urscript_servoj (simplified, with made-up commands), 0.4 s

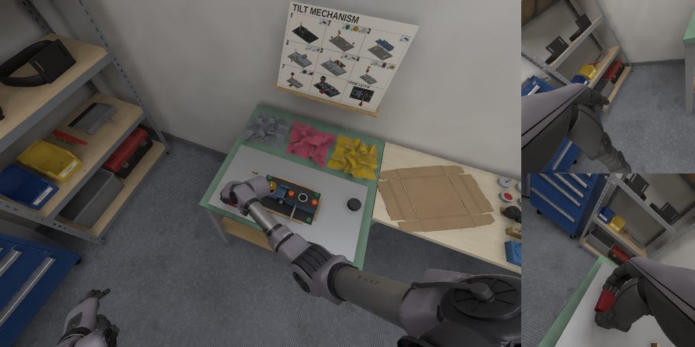R joints 22 -6 59 16 -49 -38, 576 -155 792, 0 0 -100, 85 52 0, 39, tips 15 20 125, 23 73 125, 5 73 125, -11 40 66, -27 38 59. L joints -5 14 106 11 -63 4, 456 339 889, 0 0 -100, -100 0 0, 96, tips 15 12 123, 26 -105 124, 5 -106 125, -16 -106 122, -40 -102 103. Torso joints 571. Base. Head -36 60. Camera 214 -39 1668, 41 -29 -87, -58 -81 0
right: servoj([0.3792, -0.1114, 1.0331, 0.2767, -0.8638, -0.6579])
right: rq_move(153)
right: set_thumb([0.015, 0.020, 0.125])
right: set_index([0.023, 0.073, 0.125])
right: set_middle([0.005, 0.073, 0.125])
right: set_ring([-0.011, 0.040, 0.066])
right: set_little([-0.027, 0.038, 0.059])
left: servoj([-0.0947, 0.2375, 1.8429, 0.1969, -1.0961, 0.0711])
left: rq_move(0)
left: set_thumb([0.015, 0.012, 0.123])
left: set_index([0.026, -0.105, 0.124])
left: set_middle([0.005, -0.106, 0.125])
left: set_ring([-0.016, -0.106, 0.122])
left: set_little([-0.040, -0.102, 0.103])
set_torso([0.571])
set_base([0.000, 0.000, 0.0000])
set_head([-0.6200, 1.0487])

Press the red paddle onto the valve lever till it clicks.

right: rq_move(202)
right: set_thumb([0.017, 0.047, 0.117])
right: set_index([0.022, 0.060, 0.123])
right: set_middle([0.005, 0.061, 0.122])
right: set_ring([-0.011, 0.040, 0.063])
right: set_little([-0.027, 0.038, 0.056])
set_head([-0.6184, 1.0490])
